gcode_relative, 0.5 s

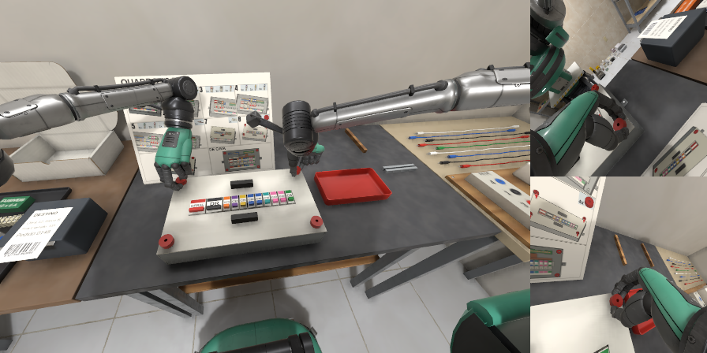R 497 -165 77, 1 0 -100, 78 -63 1, 18, tips 13 31 124, 24 62 125, 6 64 124, -10 40 60, -21 40 55. L 500 157 75, -1 0 -100, 96 -28 -1, 16, tips 18 -32 123, 23 -61 125, 7 -65 125, -10 -43 56, -22 -42 51. Base. Head -9 38. Camera 144 -13 426, 69 -12 -72, -15 -99 2

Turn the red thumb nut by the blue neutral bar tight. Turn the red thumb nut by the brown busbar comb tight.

T1 G91 G1 X-0.4 Y-0.3 Z-1.1 A-0.4 B-0.1 C-20.2 S2.2
T1 M100 (middle) 0.1 -0.9 -0.5
T1 M100 (ring) 0.1 1.0 -2.2
T1 M100 (little) -0.7 0.7 -2.4
T2 G91 G1 X0.0 Y0.0 Z0.0 A0.0 B0.0 C0.0 S1.1
